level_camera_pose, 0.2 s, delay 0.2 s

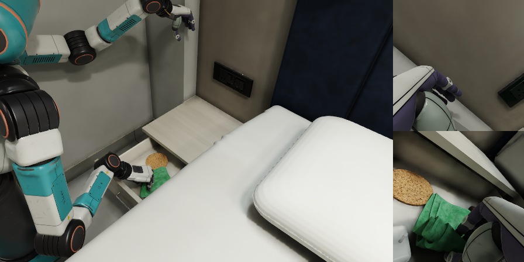R -164 1005 748, 13 99 5, 94 -14 32, 8, tips 15 28 122, 21 53 120, 4 49 124, -13 48 120, -28 50 106. L -23 522 1110, 17 97 19, -66 26 -71, 59, tips 15 -10 122, 21 -85 123, 4 -85 123, -13 -86 120, -27 -87 105. Camera 1035, 3 69 73, 100 -4 0
R459751437513599505594486532008t500500500i500500500m500500500r500500500l500500500 L494631527517597519434526429059t500500500i500500500m500500500r500500500l500500500

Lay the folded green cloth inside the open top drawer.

R458751436510599503595490529000t501507498i500498499m500497498l500501501 L494631527517597519434526429060m500501500
